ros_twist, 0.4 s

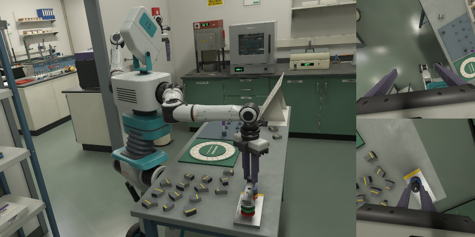R -84 -740 933, 0 0 -100, -25 -97 0, 28. L 437 243 1277, 0 0 -100, 0 -100 0, 128. Base. Camera -918 -1236 1519, 66 67 -32, 69 -72 -10

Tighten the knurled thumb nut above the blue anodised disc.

right_twist: {linear: {x: -0.001, y: 0.000, z: 0.000}, angular: {x: -0.01, y: 0.01, z: -1.25}}
right_gripper: {position: 0.020}
left_twist: {linear: {x: 0.000, y: 0.000, z: 0.000}, angular: {x: 0.00, y: 0.00, z: 0.00}}
left_gripper: {position: 0.128}
cmd_vel: {linear: {x: 0.000, y: 0.000}, angular: {z: 0.000}}
